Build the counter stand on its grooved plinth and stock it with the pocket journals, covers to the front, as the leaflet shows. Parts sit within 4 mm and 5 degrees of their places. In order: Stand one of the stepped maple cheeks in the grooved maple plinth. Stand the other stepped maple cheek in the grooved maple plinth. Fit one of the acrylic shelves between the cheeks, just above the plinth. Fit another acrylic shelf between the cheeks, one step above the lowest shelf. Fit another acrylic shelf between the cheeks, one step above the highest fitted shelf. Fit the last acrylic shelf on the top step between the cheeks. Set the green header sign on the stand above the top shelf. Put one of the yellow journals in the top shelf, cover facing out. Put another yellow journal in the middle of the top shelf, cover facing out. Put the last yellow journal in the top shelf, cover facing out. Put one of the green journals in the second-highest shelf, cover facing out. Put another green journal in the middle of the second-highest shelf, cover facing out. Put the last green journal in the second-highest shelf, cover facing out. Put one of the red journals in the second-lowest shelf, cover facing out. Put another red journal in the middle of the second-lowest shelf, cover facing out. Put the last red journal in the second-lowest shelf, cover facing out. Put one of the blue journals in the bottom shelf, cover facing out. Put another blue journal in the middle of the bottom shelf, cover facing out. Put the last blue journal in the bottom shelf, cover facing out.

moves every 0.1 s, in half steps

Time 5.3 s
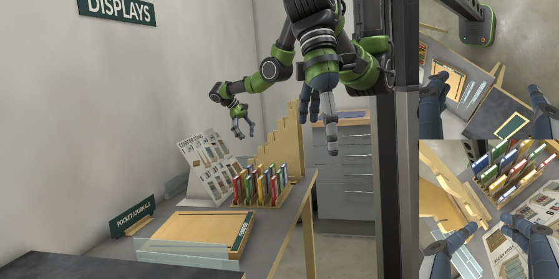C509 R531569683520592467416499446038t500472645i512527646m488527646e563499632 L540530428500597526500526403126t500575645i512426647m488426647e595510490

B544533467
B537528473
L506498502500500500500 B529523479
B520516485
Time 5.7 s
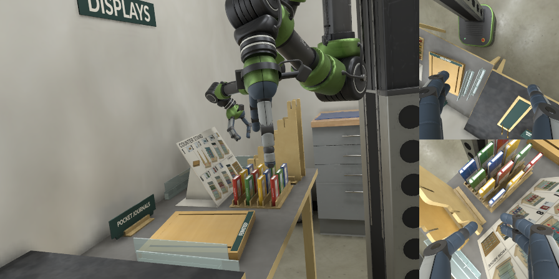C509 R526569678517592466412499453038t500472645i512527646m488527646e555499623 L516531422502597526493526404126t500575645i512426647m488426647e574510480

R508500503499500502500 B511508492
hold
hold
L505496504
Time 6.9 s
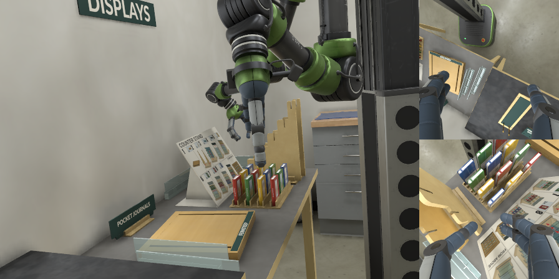C509 R526569678516592465411498454038t500472645i512527646m488527646e553499622 L515530422502597526492526404126t500575645i512426647m488426647e570510478

hold
hold
R513496500497494497500
R526494503492486493500
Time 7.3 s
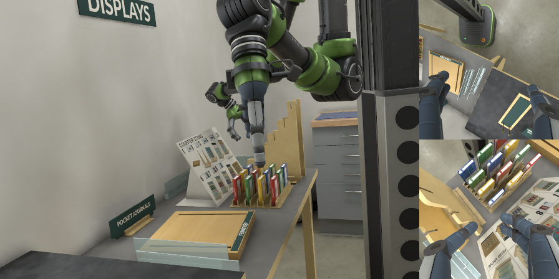C509 R527569678518592465412499452038t500472645i512527646m488527646e553499622 L514530422502597526492526404126t500575645i512426647m488426647e570510478

R546488508487476489500
R559484513482468485500
R566480518481462482500
R570480519479458482500
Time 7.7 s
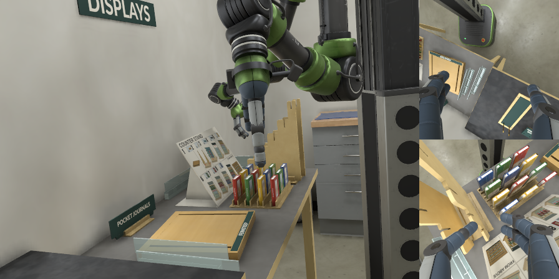C509 R536567680531587461421500438038t500472645i512527646m488527646e554499623 L514530422502597526492526404126t500575645i512426647m488426647e570510478

R568480519479456482500
R565482515478456479500
R560488510478458479500
R552496502479460482500
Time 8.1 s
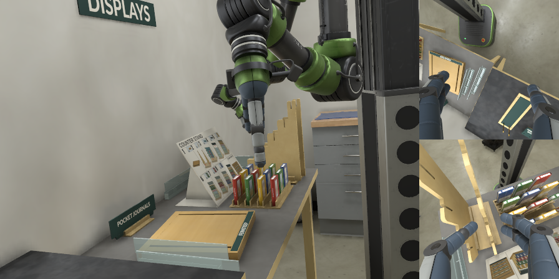C509 R546564682549577460438499422038t500472645i512527646m488527646e555500622 L514530422502597526492526404126t500575645i512426647m488426647e570510478

R541506498482466485500
R530510494487472489500
R517510494
hold
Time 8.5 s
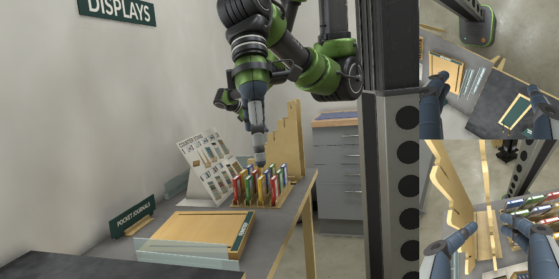C509 R551566682559571463450497414038t500472645i512527646m488527646e557501620 L514530422502597526492526404126t500575645i512426647m488426647e570510478

R505502498499496497500
hold
R503498499
hold
R503500499t500504500i500496500m500496500
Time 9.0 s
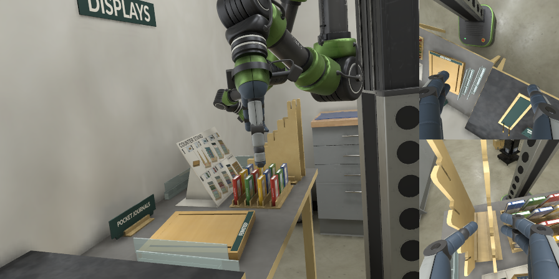C509 R551566682561570463451497413038t500472645i512527646m488527646e557501620 L514530422502597526492526404126t500575645i512426647m488426647e570510478

R508510495t500505500i500495500m500495500
R519524490501502503500t500505500
R533540480t500505500i500495500m500495500
R545552472t500505500i500495500m500495500
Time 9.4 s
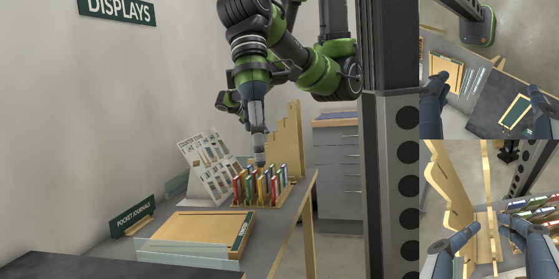C509 R553569681560571463450497413027t500478645i512522646m488522646e558502619 L514530422502597526492526404126t500575645i512426647m488426647e570510478

R550558467500500500500t500505500i500495500m500495500
R551556466t500505500i500495500m500495500
R543548471t500505500i500495500m500495500
R534538476t500505500i500495500m500495500
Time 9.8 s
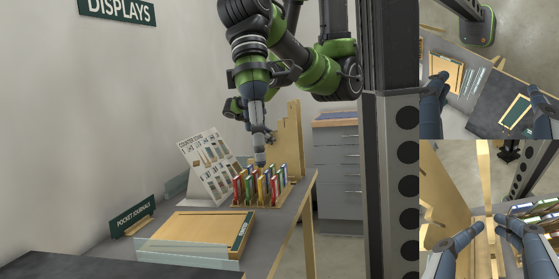C509 R561578676560571463450497414015t500484645i512516646m488516646e562504615 L514530422502597526492526404126t500575645i512426647m488426647e570510478

R522524487t500505500i500495500m500495500
Rt500505500i500495500m500495500
Rt500505500i500495500m500495500
Rt500505498i500497499m500497499
